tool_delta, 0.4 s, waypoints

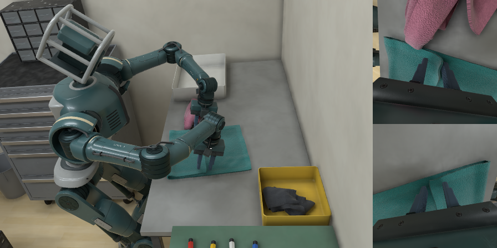R -42 937 1012, -25 97 -2, -97 -25 -3, 34. L -49 933 1267, -25 97 -2, 97 25 4, 32. Base. Camera 1769, -7 58 81, 99 12 0

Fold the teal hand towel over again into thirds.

R500476451504499500506 L500524450496500500508 B500500500
